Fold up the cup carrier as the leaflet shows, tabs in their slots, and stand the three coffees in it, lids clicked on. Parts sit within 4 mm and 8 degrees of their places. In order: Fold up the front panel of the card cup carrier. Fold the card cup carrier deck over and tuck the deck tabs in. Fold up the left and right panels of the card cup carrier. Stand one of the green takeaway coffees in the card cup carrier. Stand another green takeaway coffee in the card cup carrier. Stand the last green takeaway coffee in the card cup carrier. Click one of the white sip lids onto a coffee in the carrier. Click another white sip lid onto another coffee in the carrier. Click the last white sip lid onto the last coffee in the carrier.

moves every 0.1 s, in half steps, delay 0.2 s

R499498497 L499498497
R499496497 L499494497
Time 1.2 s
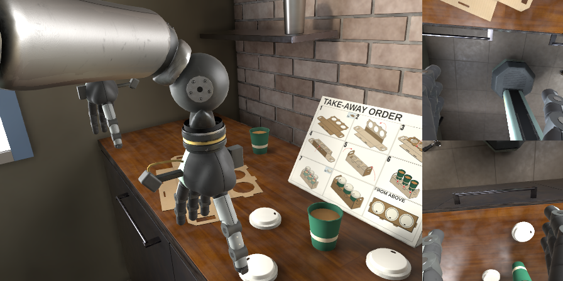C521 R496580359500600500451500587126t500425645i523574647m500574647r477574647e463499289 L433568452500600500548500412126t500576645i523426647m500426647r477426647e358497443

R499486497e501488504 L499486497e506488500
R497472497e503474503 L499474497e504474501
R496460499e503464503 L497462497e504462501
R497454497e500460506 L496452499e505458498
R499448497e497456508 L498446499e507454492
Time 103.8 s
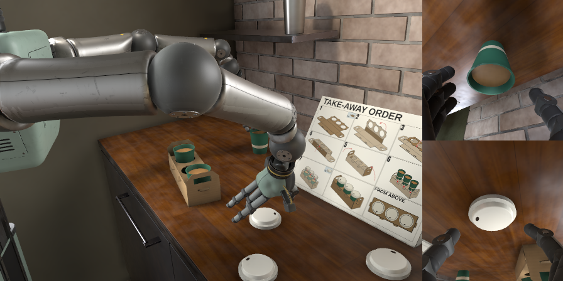C521 R530622442488590542404500472085t500447645i523603629m500550647r477602630e490521362 L537606569536593491523500597097t500558645i523443647m500444647r477444647e439521552

hold
hold
L495498496
L496498494
hold
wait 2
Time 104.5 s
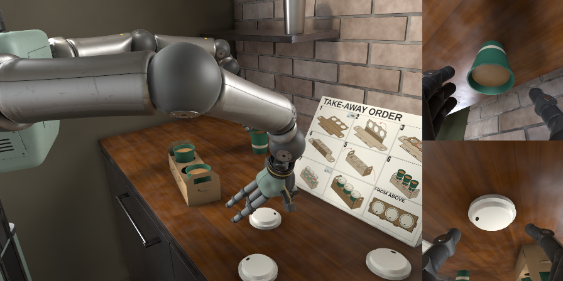C521 R530622442488590542404500472084t500448645i523603629m500550647r477603629e490521362 L537606569537593491523500597097t500558645i523443647m500444647r477444647e439521552

hold
L497500497
L500514494
L504528489t500498500i500501500m500501500r500501500
L506532489t500494500i500505500m500504500r500505500
L509532493t500491500i500508500m500508500r500508500
L508530494500500500500t500489500i500511500m500510500r500511500
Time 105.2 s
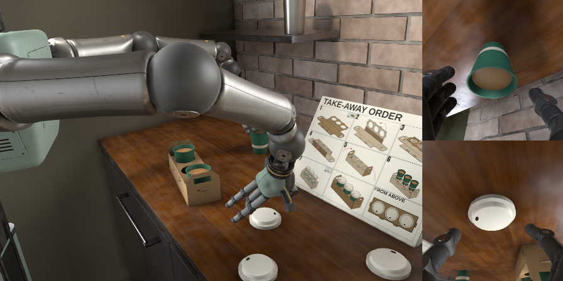C521 R530622442488590542404500472084t500448645i523603629m500550647r477603629e490521362 L538609568536593491523500597097t500558645i523444647m500444647r477444647e441524550

L507526492i500511500m500511500r500512500
L502512494t500494500i500512500m500511500r500512500
L497502497t500495500i500512500m500512500r500512500
Lt500507500i500512500m500512500r500512500
Li500511500m500499500r500511500
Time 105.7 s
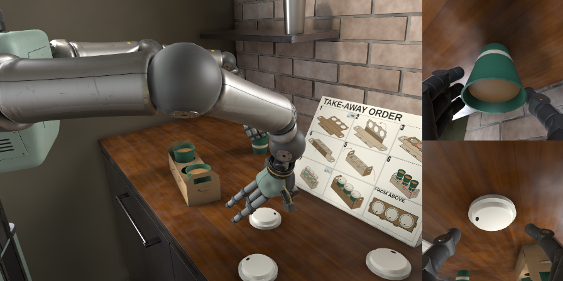C521 R530622442488590542404500472084t500448645i523603629m500550647r477603629e490521362 L541617567536593491523500597074t500548645i523457647m500456647r477458647e446529544

Lt500499500i500499500m500500499r500499500
Lt500491500i500499500
Lt500486499i500498499m500503499
L492494497r500499500
L491476495t500490499i500504499m500507499r500505499
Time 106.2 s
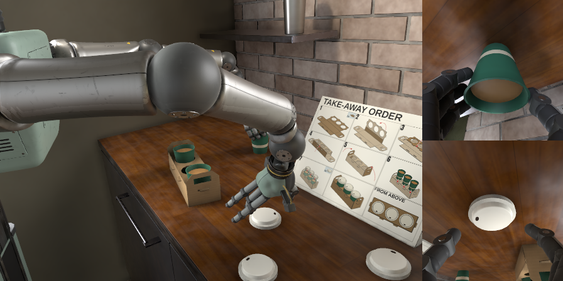C521 R530622442488590542404500472084t500448645i523603629m500550647r477603629e490521362 L541617567536593491523500597073t500551645i523465647m500460646r477464647e446530544

L488456492500504500500i500507499m500509500r500507499
L473442480500512500500t500492500
L454434469500520500500r500505500
L443430458500526500500i500505500e446446555
L436428452500532500500e448450545
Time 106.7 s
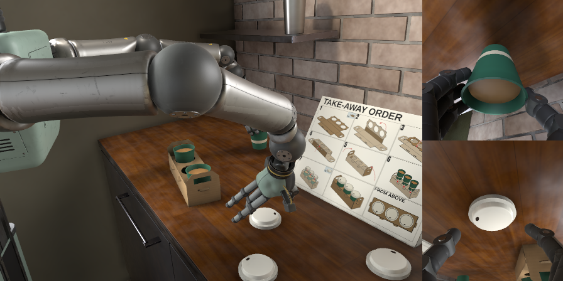C521 R530622442488590542404500472084t500448645i523603629m500550647r477603629e490521362 L539610565536593490527500596069t500546645i523465646m500460647r477464647e442524549

L432432448497534501500e451456536
L430436445497534501500
L426454440499534502500
L421470436500536500500
L417486434500536500500
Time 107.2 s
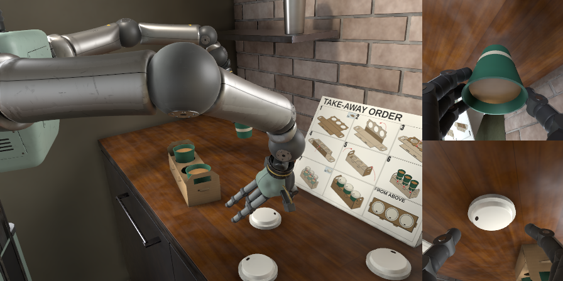C521 R530622442488590542404500472084t500448645i523603629m500550647r477603629e490521362 L522592553532593480553500585069t500547645i523465647m500460647r477464647e424511563

L417492434499534502500
L416498432499534502500e464496517
L418498432497534501500e467496514
L416500432497534501500e470500513
L416502432500534500500
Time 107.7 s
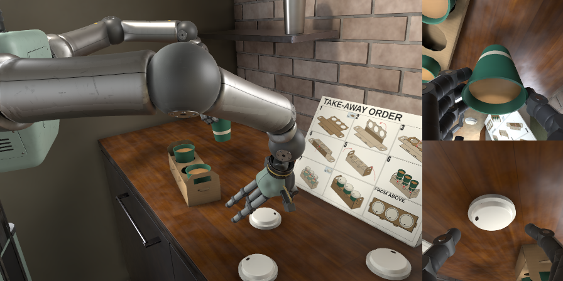C521 R530622442488590542404500472084t500448645i523603629m500550647r477603629e490521362 L501588535524593472577499564069t500547645i523465647m500460647r477464647e410509571

L419512435500534500500
L424524439499532502500
L442528454499526502500
L461524467500520500500
L479514482
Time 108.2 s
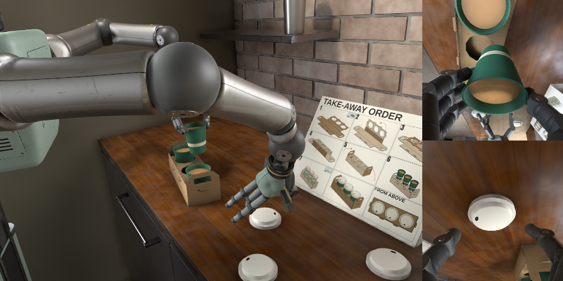C521 R530622442488590542404500472084t500448645i523603629m500550647r477603629e490521362 L479591518514593465593500537069t500547645i523465647m500460647r477464647e402510574

hold
hold
hold
hold
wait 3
L502512494501500503500
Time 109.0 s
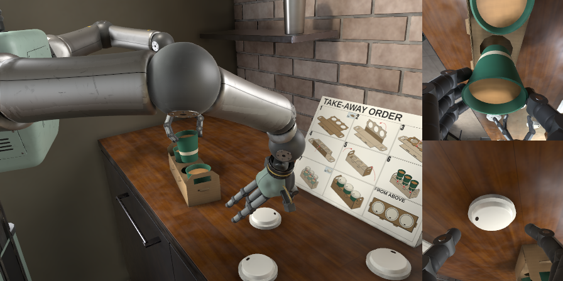C521 R530622442488590542404500472084t500448645i523603629m500550647r477603629e490521362 L474595514511593464596500529069t500547645i523465647m500460647r477464647e402512575

L504526489503502503500
L502536488505502504500
L501538490506500502500e529506489
L498544493e522508491
L497546497
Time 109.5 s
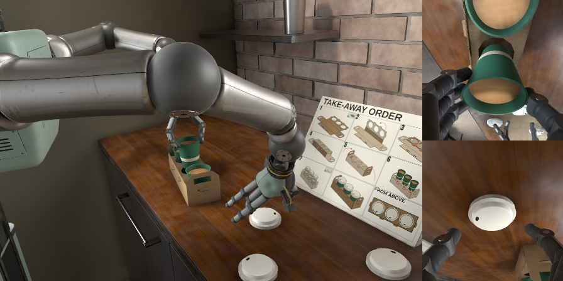C521 R530622442488590542404500472084t500448645i523603629m500550647r477603629e490521362 L475601512508594466596502528069t500547645i523465647m500460647r477464647e406513573

L496546499
L498542499
L498532499
L499520497t500493500i500503499m500506499r500503499
L499508497t500498500i500501500m500502500r500501500
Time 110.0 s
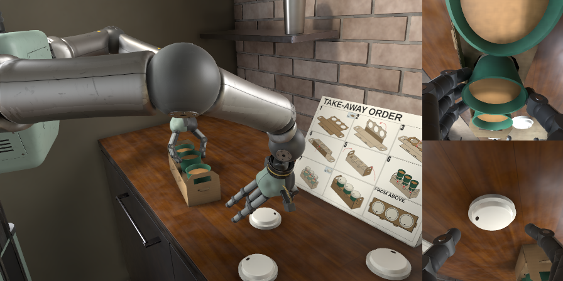C521 R530622442488590542404500472084t500448645i523603629m500550647r477603629e490521362 L474614511508594467596502528069t500547645i523465647m500460647r477464647e410517572

Lt500501500i500499500m500499500r500499500
hold
Lt500501500i500499500m500499500r500499500
Li500498500m500499500r500498500
Lt500503500i500496500m500497500r500496500
Lt500505500i500493500m500494500r500493500
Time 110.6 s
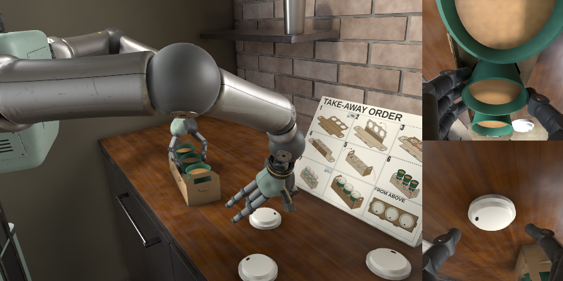C521 R530622442488590542404500472084t500448645i523603629m500550647r477603629e490521362 L475616511508594467596501528072t500549645i523464647m500459647r477464647e410519572

Li500490500r500491500
Lt500502500
Lt500499500i500493500
Lt500498500i500493500
Lt500497500i500492500
Lt500496500i500491500
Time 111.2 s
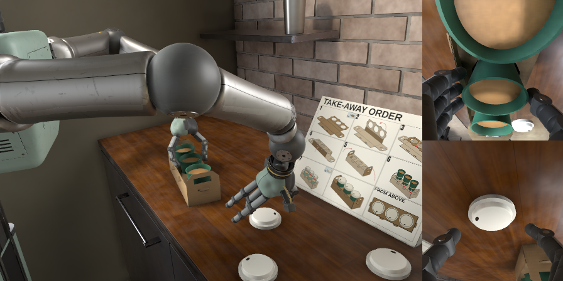C521 R530622442488590542404500472084t500448645i523603629m500550647r477603629e490521362 L475616511508594467596501528082t500553645i523458647m500453647r477454647e410519572

Lt500497500i500491499
Li500490499
L496496499t500501500i500491499m500498500r500498500
L496480499t500504500i500488499m500495500r500494500
L497462497t500505500i500486499m500494500r500494500
L499450497i500494500
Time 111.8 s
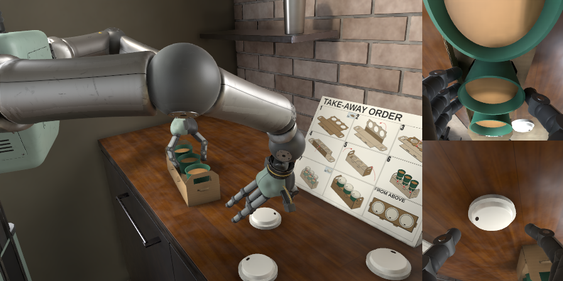C521 R530622442488590542404500472084t500448645i523603629m500550647r477603629e490521362 L475616511508594467596501528079t500549645i523452646m500453647r477453647e410519572

L498446499t500503500i500502501
L501450498i500506501
L501460498
L498476499
hold
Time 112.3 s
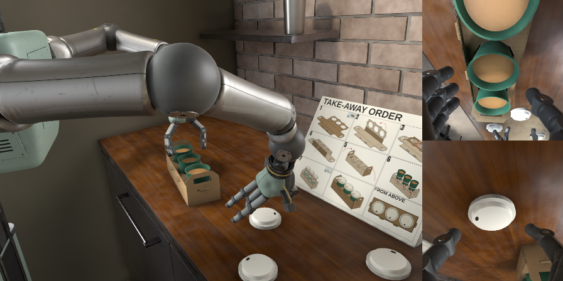C521 R530622442488590542404500472084t500448645i523603629m500550647r477603629e490521362 L474604511509594467596501528088t500554645i523444646m500447647r477448647e407514573

hold
L499498497
R498500499 L499498502e508494494
R495506509500498500500 L503498520504500501500e508488494
R492514516 L512496543508500503500
R491522520 L518498568512500502500
